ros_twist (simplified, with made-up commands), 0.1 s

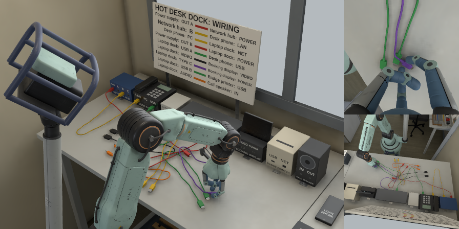R 398 -64 24, -16 15 -98, 67 -71 -22, 28, tips 0 28 102, 17 9 147, -16 9 147. Base. Camera -501 -759 1179, 59 56 -58, 65 -76 -7

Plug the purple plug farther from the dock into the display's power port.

twist: {linear: {x: 0.006, y: 0.000, z: -0.006}, angular: {x: -0.16, y: -0.18, z: -0.43}}
gripper: {position: 0.028}
thumb: {thumb_x: 0.000, thumb_y: 0.000, thumb_z: 0.000}
index: {index_x: 0.000, index_y: 0.000, index_z: 0.000}
middle: {middle_x: 0.000, middle_y: 0.000, middle_z: 0.000}
cmd_vel: {linear: {x: 0.000, y: 0.000}, angular: {z: 0.00}}
